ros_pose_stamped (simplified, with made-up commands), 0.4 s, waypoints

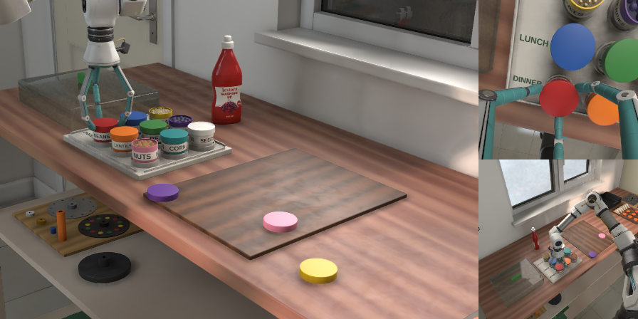R 475 -328 999, -1 1 -100, -87 -50 0, 61, tips 0 -36 199, 33 19 199, -32 19 199. Base. Camera -1227 -797 1603, 93 7 -37, 9 -100 2
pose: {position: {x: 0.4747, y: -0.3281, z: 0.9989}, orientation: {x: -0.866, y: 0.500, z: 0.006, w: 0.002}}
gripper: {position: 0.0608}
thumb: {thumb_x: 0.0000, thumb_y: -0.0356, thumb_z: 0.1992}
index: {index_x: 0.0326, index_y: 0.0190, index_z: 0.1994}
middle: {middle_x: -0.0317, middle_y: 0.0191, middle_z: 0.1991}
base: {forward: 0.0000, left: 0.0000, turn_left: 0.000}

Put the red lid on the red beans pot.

pose: {position: {x: 0.4753, y: -0.3287, z: 0.9983}, orientation: {x: -0.866, y: 0.500, z: 0.007, w: 0.000}}
gripper: {position: 0.0629}
thumb: {thumb_x: 0.0000, thumb_y: -0.0364, thumb_z: 0.1992}
index: {index_x: 0.0331, index_y: 0.0191, index_z: 0.1999}
middle: {middle_x: -0.0333, middle_y: 0.0199, middle_z: 0.1992}
base: {forward: -0.0001, left: -0.0001, turn_left: 0.000}
